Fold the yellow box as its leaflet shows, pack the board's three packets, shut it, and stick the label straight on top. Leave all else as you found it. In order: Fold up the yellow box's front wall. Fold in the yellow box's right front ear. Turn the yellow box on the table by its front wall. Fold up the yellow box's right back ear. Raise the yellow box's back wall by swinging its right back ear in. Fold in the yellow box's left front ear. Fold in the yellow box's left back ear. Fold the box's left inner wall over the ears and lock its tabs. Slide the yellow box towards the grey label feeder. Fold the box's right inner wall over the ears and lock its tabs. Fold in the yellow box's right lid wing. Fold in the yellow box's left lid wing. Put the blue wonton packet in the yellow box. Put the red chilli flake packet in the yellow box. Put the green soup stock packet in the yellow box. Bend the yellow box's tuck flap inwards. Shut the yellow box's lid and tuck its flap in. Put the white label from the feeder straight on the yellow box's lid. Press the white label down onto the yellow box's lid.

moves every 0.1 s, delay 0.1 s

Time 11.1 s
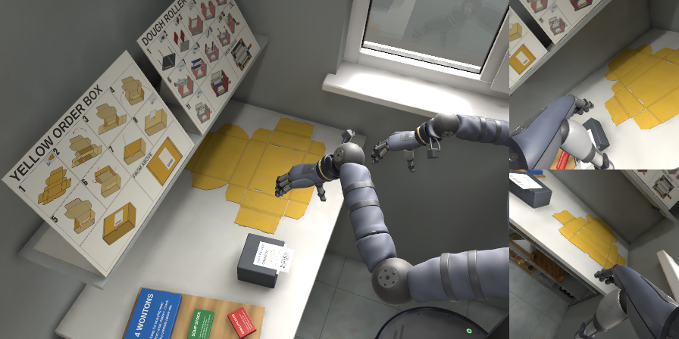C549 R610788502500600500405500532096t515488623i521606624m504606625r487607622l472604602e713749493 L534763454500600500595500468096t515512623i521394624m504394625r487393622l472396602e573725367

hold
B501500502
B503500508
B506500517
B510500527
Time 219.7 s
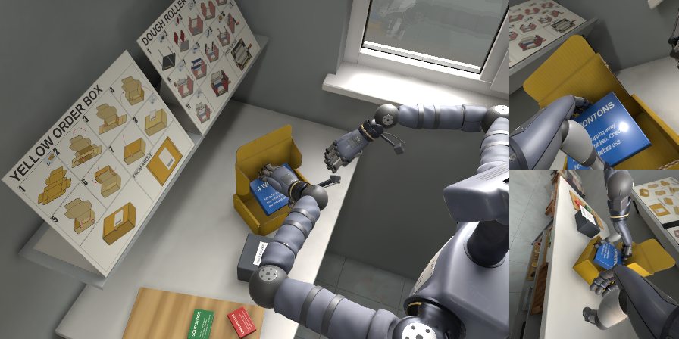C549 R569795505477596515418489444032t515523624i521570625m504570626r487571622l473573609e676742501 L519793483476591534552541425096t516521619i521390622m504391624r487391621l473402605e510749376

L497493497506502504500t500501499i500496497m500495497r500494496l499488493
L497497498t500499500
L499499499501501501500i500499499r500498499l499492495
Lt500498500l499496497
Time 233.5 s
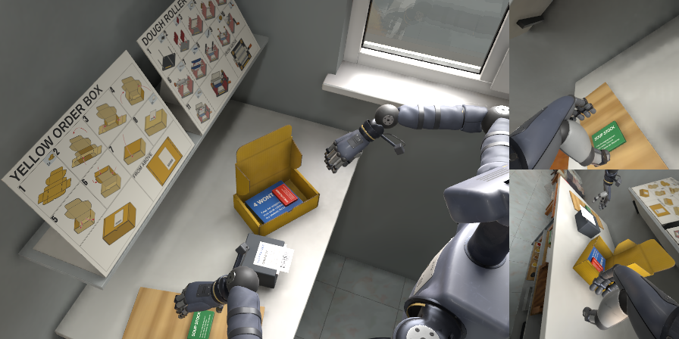C549 R569795505477596515418489444032t515523624i521570625m504570626r487571622l473573609e676742501 L467796384496600501599504484072t515496624i521410625m504409625r487409622l473409609e504736301

L498524492e502505496
L500509498499500500500
hold
hold
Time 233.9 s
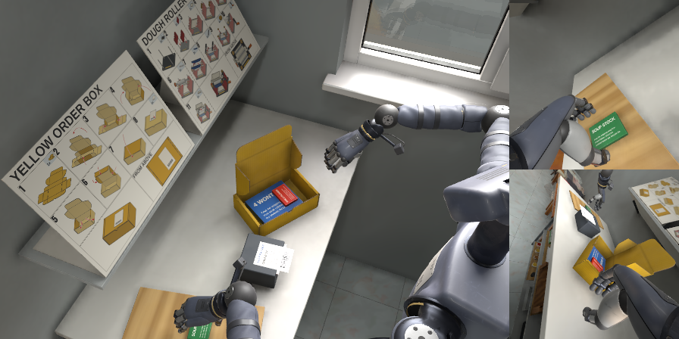C549 R569795505477596515418489444032t515523624i521570625m504570626r487571622l473573609e676742501 L467804381497600500599503485072t515497624i521410625m504409625r487409622l473409609e505738298

L500499500
hold
L499499500
hold
hold
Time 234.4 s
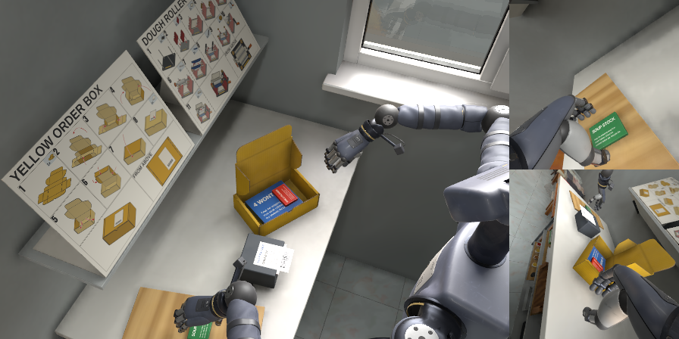C549 R569795505477596515418489444032t515523624i521570625m504570626r487571622l473573609e676742501 L467804381497600500599503485072t515497624i521410625m504409625r487409622l473409609e505738299

hold
L497509501500502500500
L495518502500503500500
L496521502
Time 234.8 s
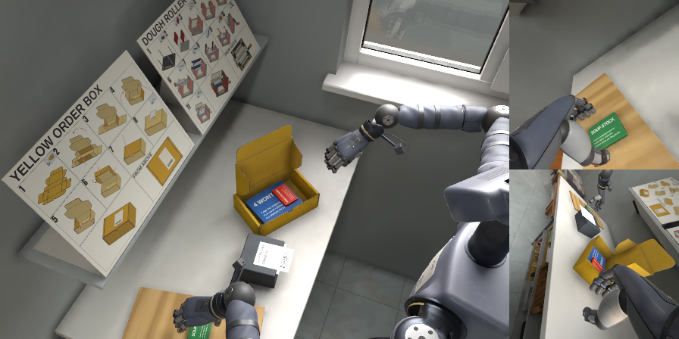C549 R569795505477596515418489444032t515523624i521570625m504570626r487571622l473573609e676742501 L466805381496600500599504484072t515497624i521410625m504409625r487409622l473409609e505738299

L498518500
L500511500
L501503500
hold
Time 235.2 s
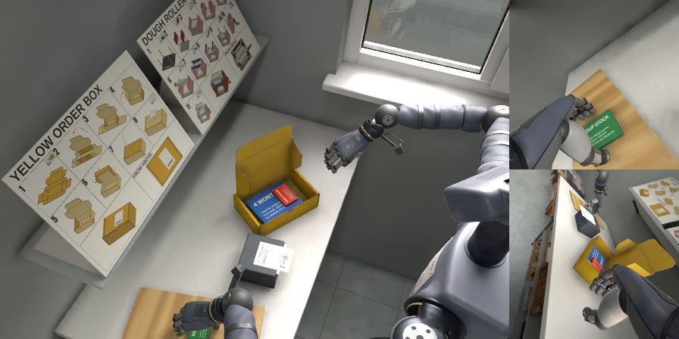C549 R569795505477596515418489444032t515523624i521570625m504570626r487571622l473573609e676742501 L465813382497600500598503483072t515497624i521410625m504409625r487409622l473409609e505741300

Lt500496500i500504500m500504500r500504500l500504501
Lt500495500i500505500m500505500r500505500l500505501
Lt500495500i500505500m500505500r500505500l500504500
Lt500495500i500505500m500505500r500505500l499499499
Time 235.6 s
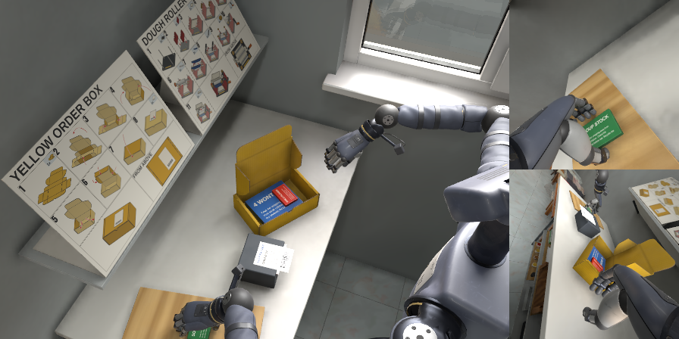C549 R569795505477596515418489444032t515523624i521570625m504570626r487571622l473573609e676742501 L465813382497600500598503483066t515494624i521413625m504412625r487412622l473415610e505741300

Lt500496500i500505500m500505500r500505500l499497498
Lt500496500i500505500m500505500r500505500l499497498
Lt500496500i500505500m500505500r500505500l499492498
Lt500496500i500505500m500505500r500505500
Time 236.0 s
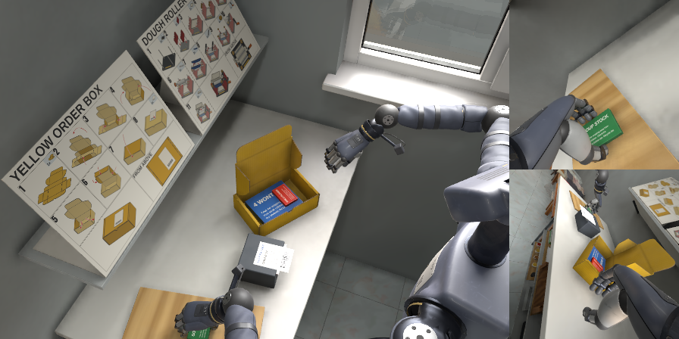C549 R569795505477596515418489444032t515523624i521570625m504570626r487571622l473573609e676742501 L465813382497600500598503483054t515488624i521419625m504419625r487419622l473418611e505741300

Lt500501500i501500500m500505500r500505500
Lt500496500i500501500m500500499r500504500
Lt500491499i500503499m500500499r500503500
Lt500486498i500506499m500501499
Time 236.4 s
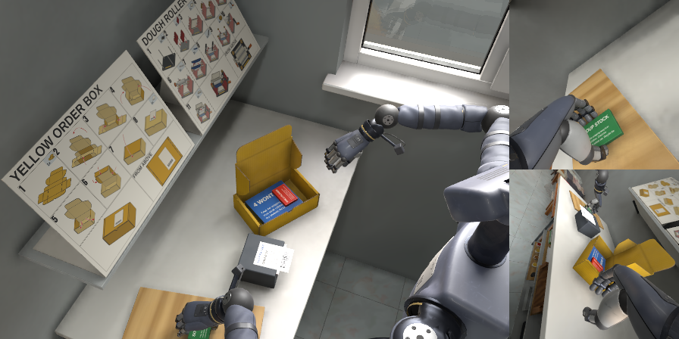C549 R569795505477596515418489444032t515523624i521570625m504570626r487571622l473573609e676742501 L465813382497600500598503483053t515489625i521421625m504421625r487424622l472410609e505741300

Lt500488499
Lt500488499i500507500m500504500
L500499500
L500494500
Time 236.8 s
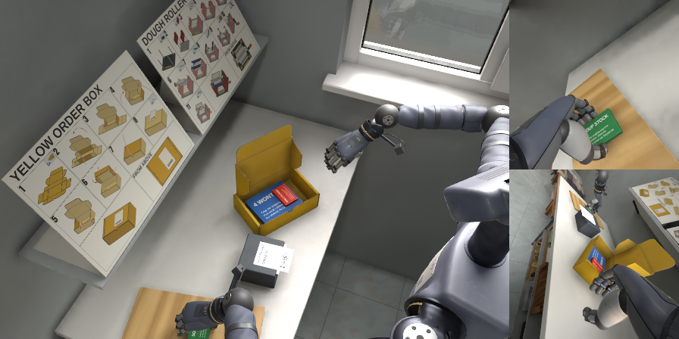C549 R569795505477596515418489444032t515523624i521570625m504570626r487571622l473573609e676742501 L465812382496600500598504483050t516486624i521421625m504421625r487423622l472410609e505741300

L500487500
L500483500
L500482500
L500489500
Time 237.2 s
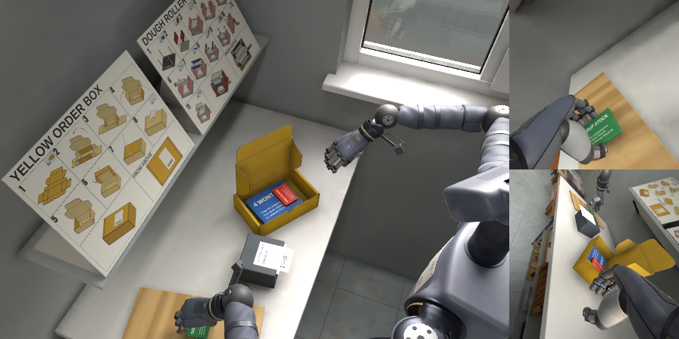C549 R569795505477596515418489444032t515523624i521570625m504570626r487571622l473573609e676742501 L465807382496600500598504483050t515486624i521421626m504421626r487425622l472410609e505740299

hold
hold
hold
L501478502
L503459507500501500500e499484499
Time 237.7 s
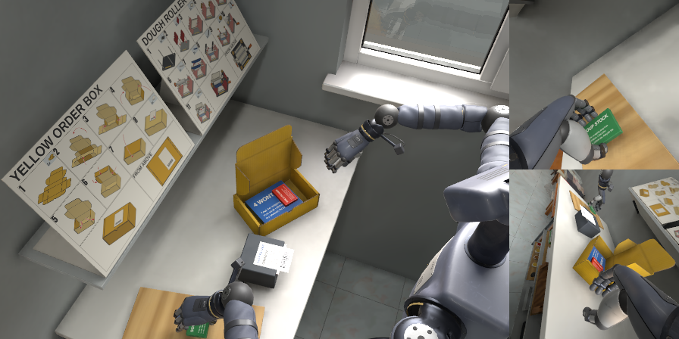C549 R569795505477596515418489444032t515523624i521570625m504570626r487571622l473573609e676742501 L465805382497600500598503483050t515486624i521421626m504421626r487425622l472410609e505739299

L508464519501507501500
L514480533501513501500
L517490543500516501500
L518495549501517501500
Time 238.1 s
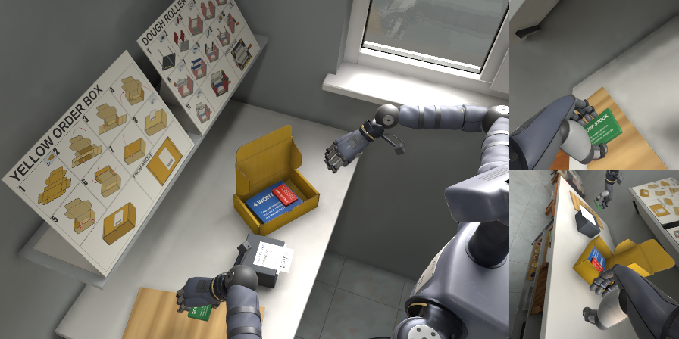C549 R570795505477596515418489444032t515523624i521570625m504570626r487571622l473573609e676742501 L469791390496600502596505473050t515486624i521421626m504421626r487425622l472410609e504734302

L519497550502517502500e490497532
L520496549501517502500
L520495549501517502500
L522496548502517501500
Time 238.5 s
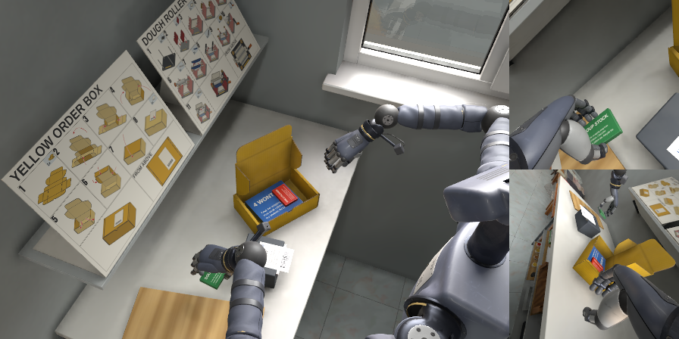C549 R569795505477596515418489444032t515523624i521570625m504570626r487571622l473573609e676742501 L475790409494600504587507451050t515486624i521421626m504421626r487425622l472410609e499734316

L524498546502516501500
L527499543501514501500e498499536
L532499540500510501500e499496537
L536500538500508500500
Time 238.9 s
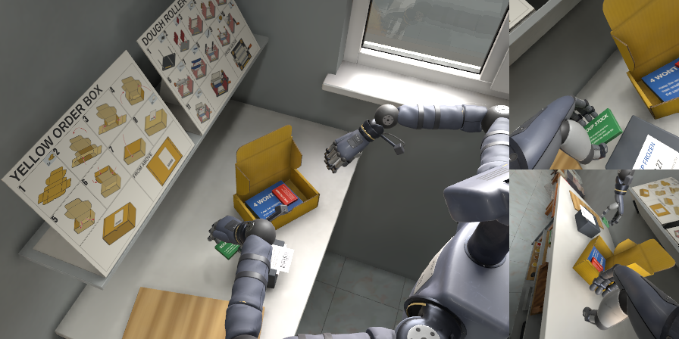C549 R569795505477596515418489444032t515523624i521570625m504570626r487571622l473573609e676742501 L487788433494600507570509430050t515486624i521421626m504421626r487425622l472410609e497734332

L538501537500507500500
L539502536500506500500
L539502535500506500500e508500539
L537503535500507500500e510499538
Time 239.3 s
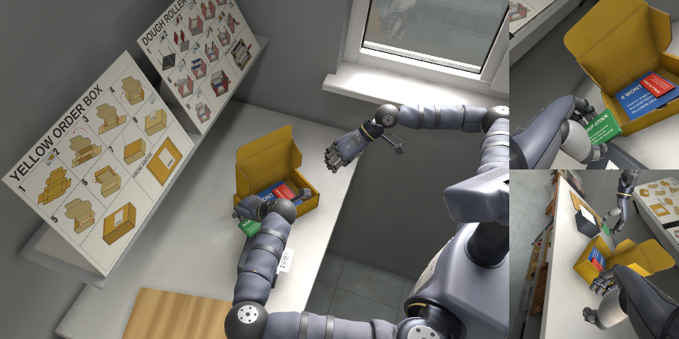C549 R569795505477596515418489444032t515523624i521570625m504570626r487571622l473573609e676742501 L501789448494600507563509423050t515486624i521421626m504421626r487425622l472410609e499735350

L528505536500506500500
L517509536500504499500
L503514534499502499500
L493521529
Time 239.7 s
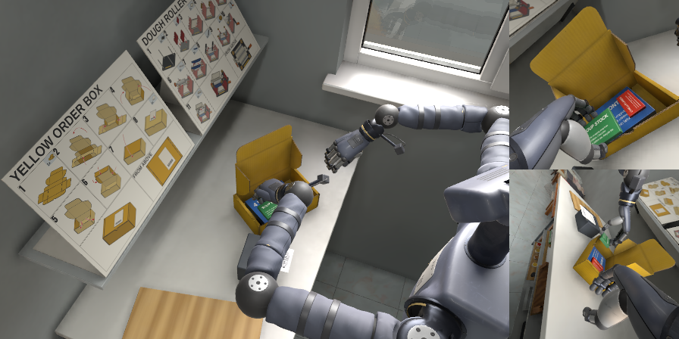C549 R569795505477596515418489444032t515523624i521570625m504570626r487571622l473573609e676742501 L516791466495600507555508417050t515486624i521421626m504421626r487425622l472410609e504737366

L492529519
L495534508e507518509
L497528503e504512503
L498519501t499492499i500506499m500503499r500501500
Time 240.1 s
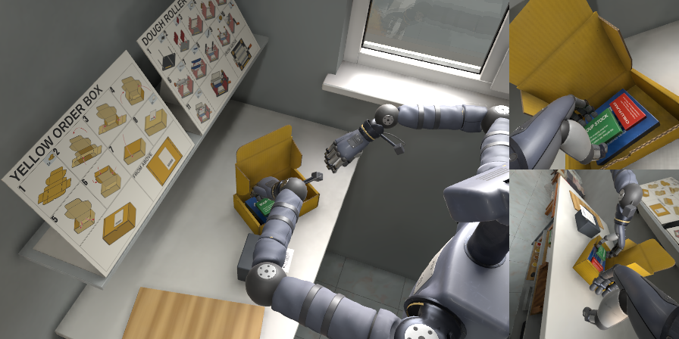C549 R569795506477596515418489444032t515523624i521570625m504570626r487571622l473573609e676742501 L514804476496600506555507417050t515486624i521421626m504421626r487425622l472410609e508744374

L499509500500500500500t500497500i500502500m500501500
L499502500t500501500i500499500m500499500r500499500l500499500
Lt500502500i500497500m500497500r500497500l500498499
Lt500503500i500496500m500496500r500495500l500496499
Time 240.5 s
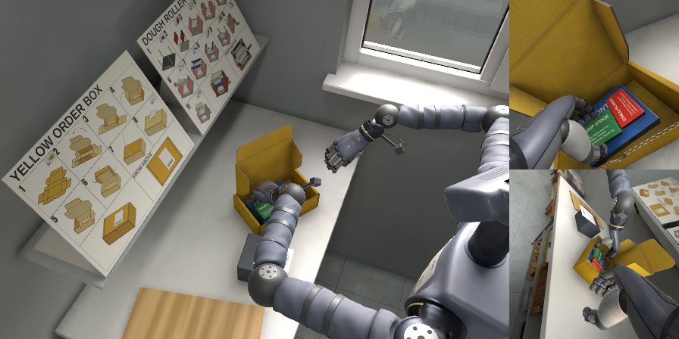C549 R569795505477596515418489444032t515523624i521570625m504570626r487571622l473573609e676742501 L513808476496600506555507417052t515487624i521421626m504421626r487425622l472410609e509746375

L500501499t500504500i500495500m500495500r500494500l500495498
Lt500504500i500496500m500496500r500491500l500496499
Lt500502500l500501500
Ll500504501
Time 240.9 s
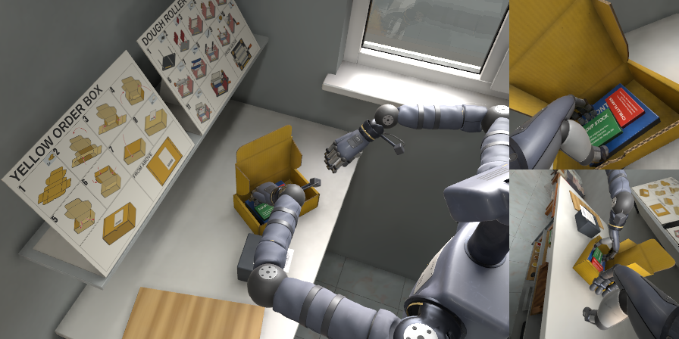C549 R569795505477596515418489444032t515523624i521570625m504570626r487571622l473573609e676742501 L513809476496600506555507417061t515491624i521416626m504416626r487418622l472405607e509746375

Ll500503501
Ll499502500
hold
Ll499500500
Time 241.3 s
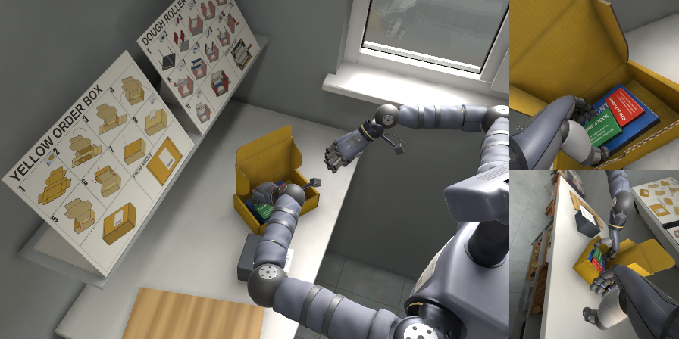C549 R569795505477596515418489444032t515523624i521570625m504570626r487571622l473573609e676742501 L513809476496600506555507417062t515492624i521415626m504415625r487414622l473414610e509746375

L500497500l500501500
L501481498
L502465496
L505464492501503501500l499494498
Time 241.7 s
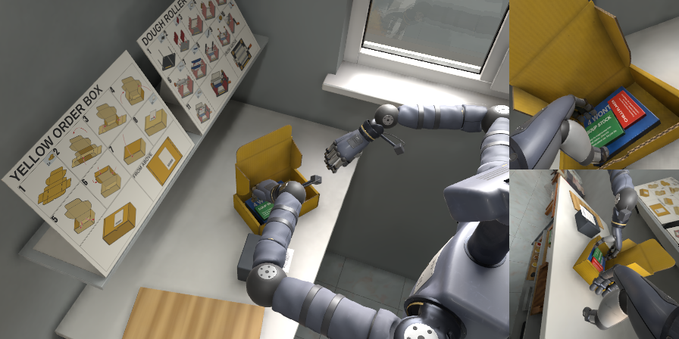C549 R569795506477596515418489444032t515523624i521570625m504570626r487571622l473573609e676742501 L513803475496600506555507417062t515492624i521415626m504415625r487414622l474419611e509744374

L507472487502507502500e490483484
L509481483503511503500
R499498498500501500500 L509488480504515504500t500496500i500504500m500504500r500504500l499496498
R495489494500507502500 L505493481503517504500t500488500i500512500m500512500r500512500l499505499
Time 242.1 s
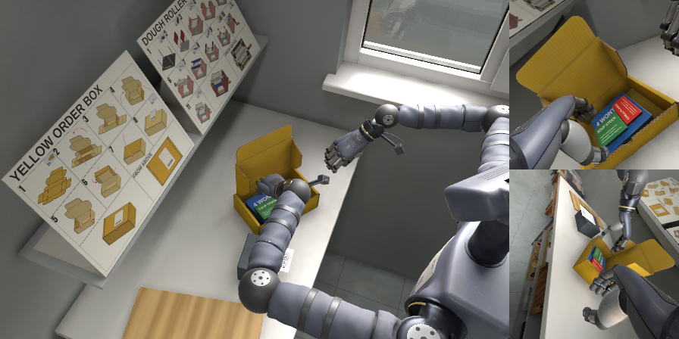C549 R569795505477596515418489444032t515523624i521570625m504570626r487571622l473573609e676741501 L517792469493599511543513411062t515492624i521415626m504415625r487414622l474416611e504737368

R490479489499513504500 L500495484502517504500t500488500m500512500r500512500
R488473486499516505500 L498496489501517504500t500489500i500511500m500511500r500512500
R487472485499517505500 L496497492500517503500t500497500r500505500l499506499
R487472485498517506500 L494498494499518503500t500497500r500503500l500502499e496489489
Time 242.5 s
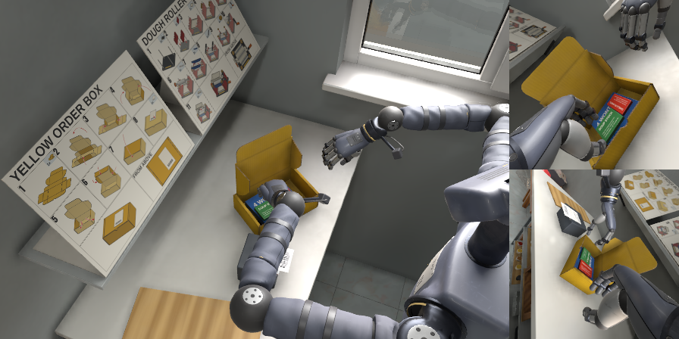C549 R565785501475595519409484462032t515523624i521570625m504570626r487571622l473573609e677740501 L517789463490598516517517403036t515479624i521428626m504428626r487428622l473422610e500736357

R486472485498517506500 L492499495499518504500t500501500r500501500l500503499e498487492
R486472485498518505500 L491498495500517504500t500496499i500503499m500502499l500503500e498490492
R486473485498518505500 L490498495500517503500t500497500i500501500m500501500e499492494
R485473487499517505500e477503507 L490498495499517503500t500496500i500502500m500501500
